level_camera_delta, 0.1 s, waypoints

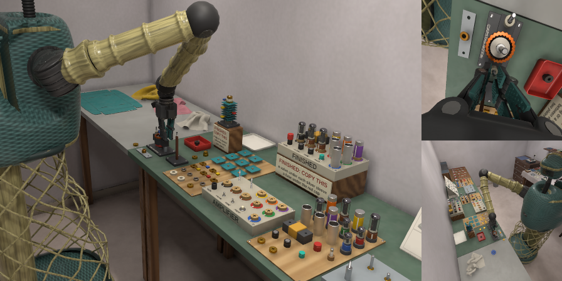R -177 726 1815, -1 100 0, 84 1 55, 14. Base. Camera 819, 1 38 92, 100 -2 0

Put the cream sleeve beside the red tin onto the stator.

R500505500500500500493 B500500500
